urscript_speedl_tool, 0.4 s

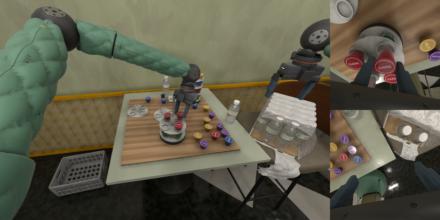R 476 265 459, 0 100 0, 99 0 -14, 110. L 80 424 545, -19 95 -24, 79 0 -62, 41. Base. Camera 566, 0 59 81, 100 0 0

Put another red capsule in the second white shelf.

speedl(in_tool([0.000, -0.001, -0.001, 0.00, 0.00, 0.00]), a=5) # right
rq_move(0) # right
speedl(in_tool([0.010, -0.003, 0.025, 0.00, -0.01, 0.00]), a=5) # left
rq_move(168) # left
set_base([0.000, 0.000, 0.000])
